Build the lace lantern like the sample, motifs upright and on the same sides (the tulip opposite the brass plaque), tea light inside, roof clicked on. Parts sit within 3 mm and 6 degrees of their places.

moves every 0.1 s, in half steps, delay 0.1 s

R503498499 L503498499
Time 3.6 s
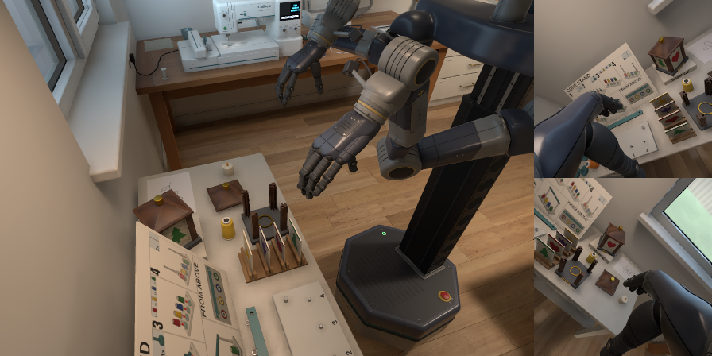C541 R522601451500600499410500457096t515488623i521606624m504606625r487607622l472604602e548584534 L527601364501600500590499543096t515512623i521394624m504394625r488393622l472396602e577617398

hold
Ri501500500r500489501l500498501
Ri502500500m501500500r500458494l502476507
Rm502500500r502436467l506446496
Rm502500500r503447447l507438468
Ri501500500r502475452l504460454
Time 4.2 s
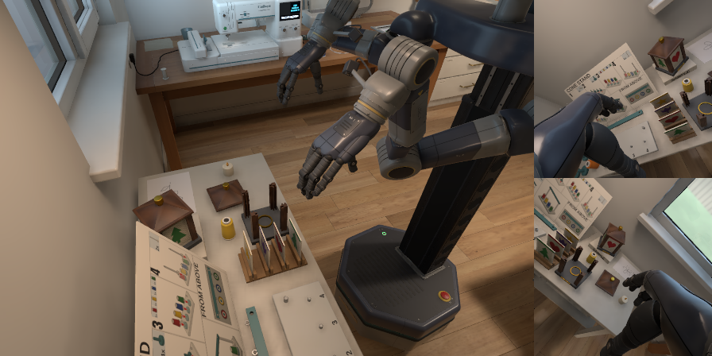C541 R522601451500600499410500457096t515488623i523605624m505606625r488565615l474579609e548584534 L527601364501600500590499543096t515512623i521394624m504394625r488393622l472396602e576617398

hold
Rl501500485
Rt500501500i500499500m500499500r500500498l501501494
R491510501499498502500t500509501i500488501m500491500l501500496 L501506485500504500500e500500504
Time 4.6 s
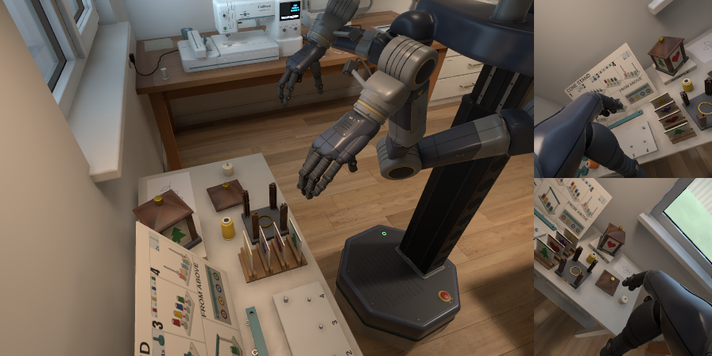C541 R522601451500600499410500457096t515488623i524605624m506606625r490540567l478539564e548584534 L527601364501600500590499543096t515512623i521394624m504394625r488393622l472396602e576617398

R471528504501496503500t500511501i500485501m500488500 L497518463500508500500e500496506
R450544509501494503500t500515501i500486500m500488500 L491528439500514500500e497492503
R435556510500492504500t500512500i500489500m500488500 L488536423499520502500e494496476
R427564512500490506500t500512500i500495500m500488500 L487540414499522502500e494504453
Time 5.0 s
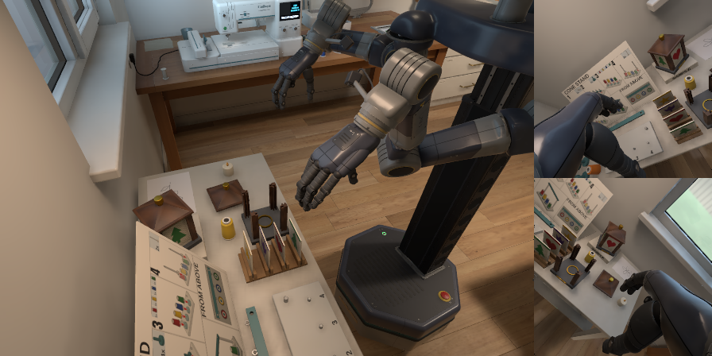C541 R515607452499600500411499455079t515499624i524591625m506595625r490540567l479539560e549590535 L526605356501600500593499537096t515512623i521394624m504394625r488393622l472396602e576615399

R427566512500490506500t500507500i500494500m500494500 L486542410500522500500e494504440
R427564513500490506500t500505500m500495500 L486542410500522500500e495500438
R427564513500490506500t500503500i500498500m500499500r500501499 L488542410499520502500
R425564513500490506500t500508500i500497500m500496500r500501498l500500498 L489540415499520502500
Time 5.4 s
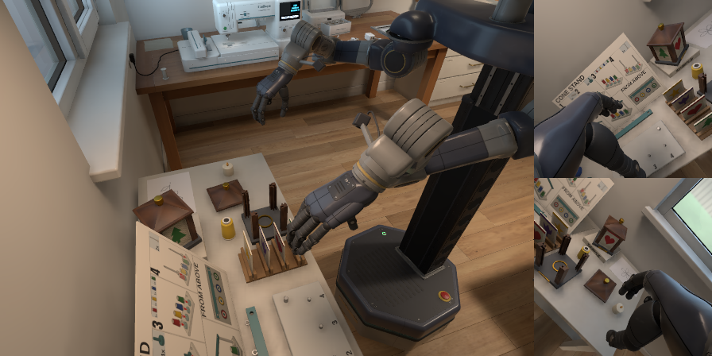C541 R499622455496600499415496448059t515510624i523583625m506585625r490540567l479539560e552602536 L522614337501600500598499520096t515512623i521394624m504394625r488393622l472396602e575616386

R425564513500490506500t500502500i500498500m500499500r500500499l501500500 L487538419499520502500
R425566513500492506500t500499500i501500500m500499500l500500501e495528483 L489532432499516502500
R425564513500492506500i500501500r500500501l500500501 L495522451499512502500
R427564513500490506500 L500510472
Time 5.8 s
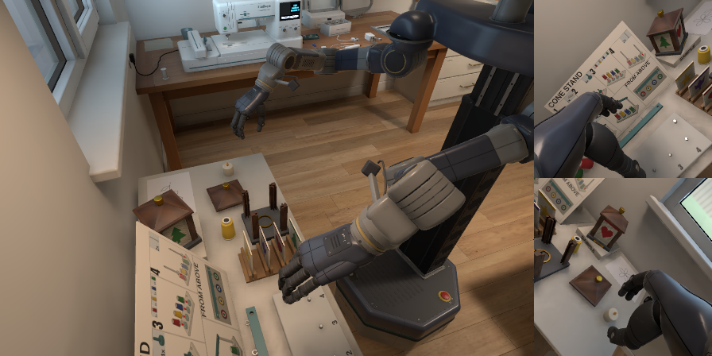C541 R481637458492600499419493442053t515514624i524581625m506583625r490540565l479539559e553611533 L518623320501600500600499505096t515512623i521394624m504394625r488393622l472396602e575614373

R429566512500488506500 L502502490
R436564511500490506500 L503500499500500500500
R448564508e486520474
R469558503499498504500e492518480
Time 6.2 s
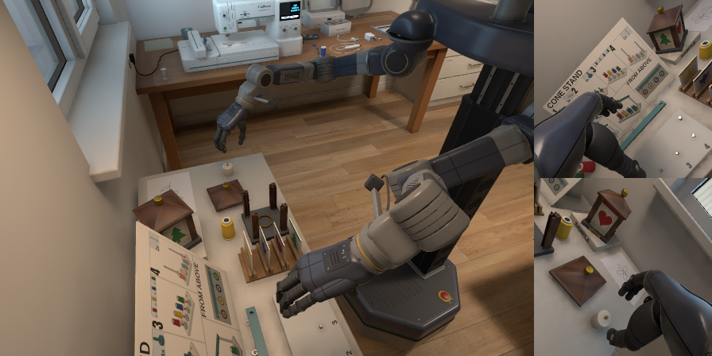C541 R467650461489599499423491436056t515512624i524582625m506583625r490540566l478539560e550617527 L518625316500600500600500503096t515512623i521394624m504394625r488393622l472396602e575613370

R489548500
R500530500
hold
hold
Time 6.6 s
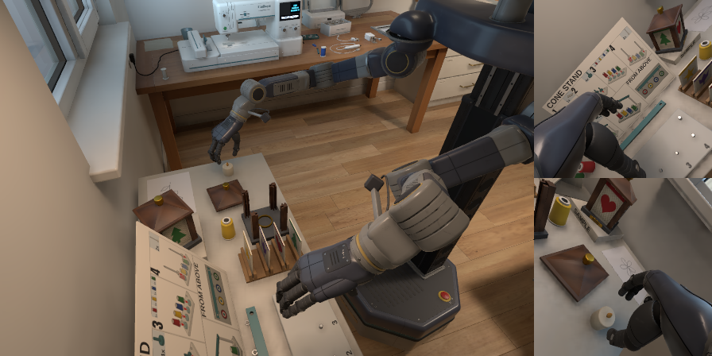C541 R461663462488599498425489435056t515512624i523582625m506583625r490540566l478539560e550621525 L518625316500600500600500503096t515512623i521394624m504394625r488393622l472396602e575613370

hold
hold
R504496500
R504494500 L504498500
hold
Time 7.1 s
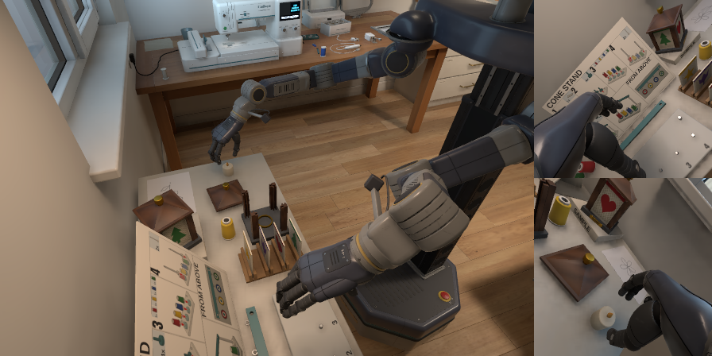C541 R461663462487599498425489435056t515512624i523582625m506583625r490540566l478539560e550621525 L518625316500600500600500503096t515512623i521394624m504394625r488393622l472396602e575613370

hold
hold
R503516497503500499500
R501532496
R501540496
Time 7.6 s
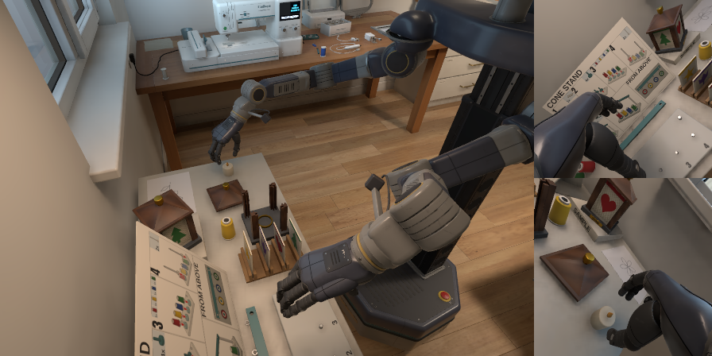C541 R461664462488599499425490435056t515512624i523582625m506583625r490540566l478539560e550621524 L518624316500600500600500503096t515512623i521394624m504394625r488393622l472396602e575613370

R503540497
R503536499
R503528499
R503514499
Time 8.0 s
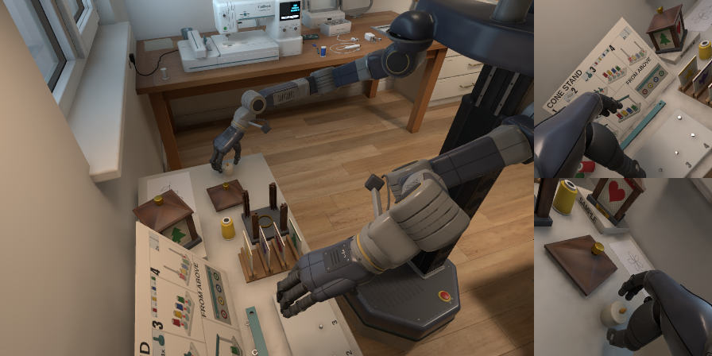C541 R461673461488599499425490435056t515512624i523582625m506583625r490540566l478539560e551625522 L518625316500600500600500503096t515512623i521394624m504394625r488393622l472396602e575613370

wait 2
R502498501
Rt500504500i500496500m500496500
Rt500505500i500495500m500495500
Rt500505500i500495500m500495500
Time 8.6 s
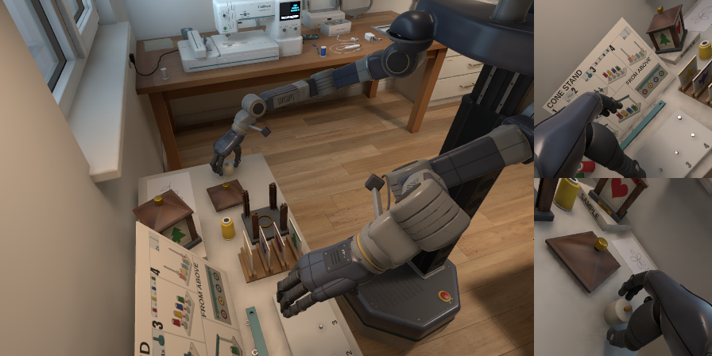C541 R461675461488599499425490435055t515512624i523581625m506582625r490540566l478539560e551626522 L518625316500600500600500503096t515512623i521394624m504394625r488393622l472396602e575613370

Rt500504500i500495500m500495500
Rt500504500i500495500m500495500
Rt500504500i500495500m500495500
Rt500504500i500495500m500495500
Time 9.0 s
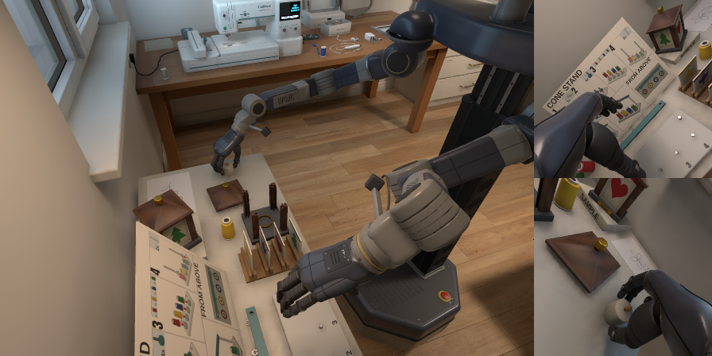C541 R461675461488599499425490435042t515518624i523575625m506575625r490540566l478539560e551626522 L518625316500600500600500503096t515512623i521394624m504394625r488393622l472396602e575613370

Rt500504500i500495500m500495500
Rt500504500i500495500m500495500
Rt500501500i500498500m500495500
Rm500499500
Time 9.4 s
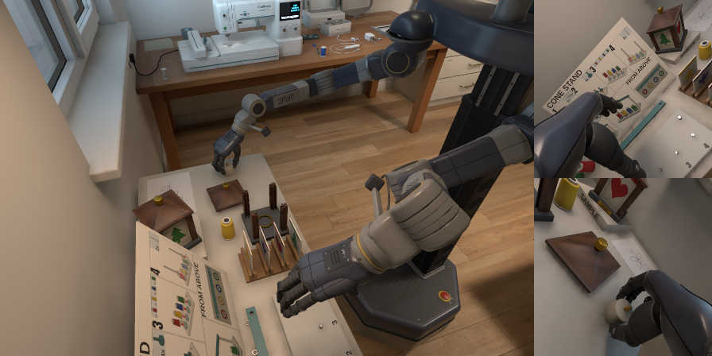C541 R461675461488599499425490435033t515521625i524569626m506569626r490540566l478539560e551626522 L518625316500600500600500503096t515512623i521394624m504394625r488393622l472396602e575613370

Rt500507499i500497500m500498499r500500499l501500499
Rt501514497i499495499m500496498r500500497l501500497
Rt501516496i499493498m500494497
R503494499r500500497
R503474499t501515497i499491498m500492498r500500497l501500497e492484505
R503448499e490474511
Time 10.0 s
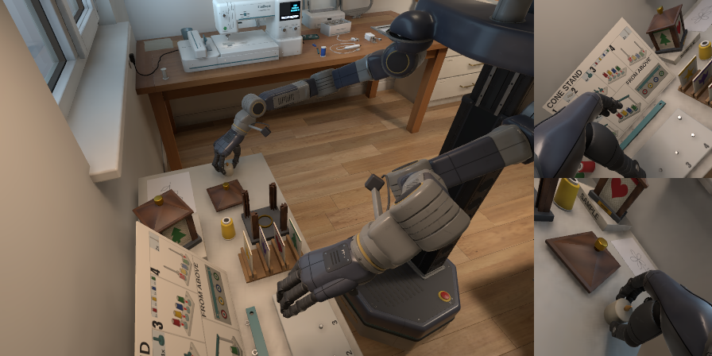C541 R461675461488599499425490435031t515523624i524569625m506569625r490540563l479539557e551626522 L518625316500600500600500503096t515512623i521394624m504394625r488393622l472396602e575613370

R502424501500504500500r500500497e487466512
R503404499500508500500r500501497l500500498e483458513
R503394499500508500500e481452512
R505394493500508500500e478450507
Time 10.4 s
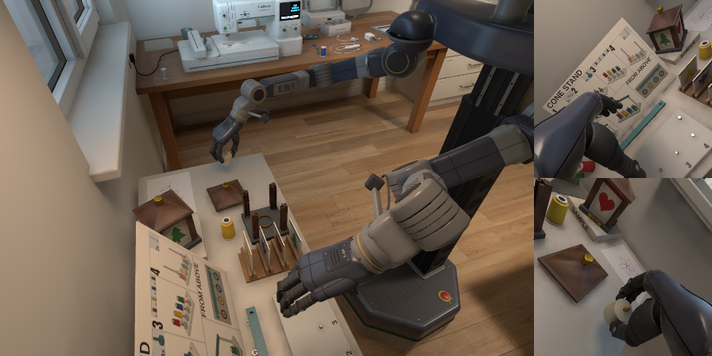C541 R461660461488599499423490437031t515523624i524568626m506568625r490540560l479539554e549619525 L518624316500600500600500503096t515512623i521394624m504394625r488393622l472396602e575614370

R516406474500510500500r500501498l500501498e477454500
R529422451500510500500e474464488
R540456427500510500500e472476477
R548486411500508500500r499501499l500501499e471488468
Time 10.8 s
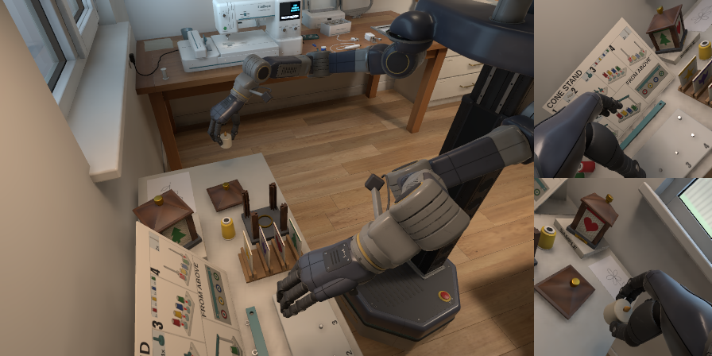C541 R463641458488599500419490442031t515523624i524568626m506568625r490541558l479540552e544609526 L518625316500600500600500503096t515512623i521394624m504394625r488393622l472396602e575614370

R552500404500508500500e468496458
R554502405500508500500e466498449
R554502405500508500500e464498442 L503498499
R554502405500508500500e463498433
